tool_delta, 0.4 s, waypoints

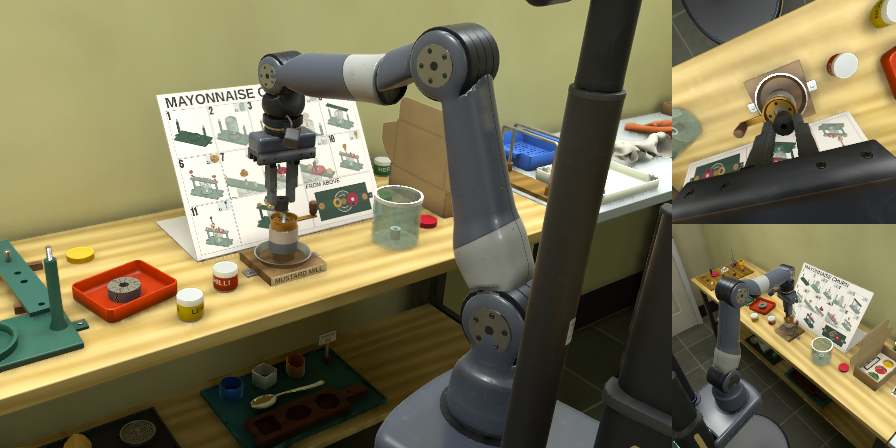R -75 483 1168, 0 100 0, -86 0 -51, 26. Camera 625, 2 42 91, 100 -5 0

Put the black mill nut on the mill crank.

R501495500500501496492
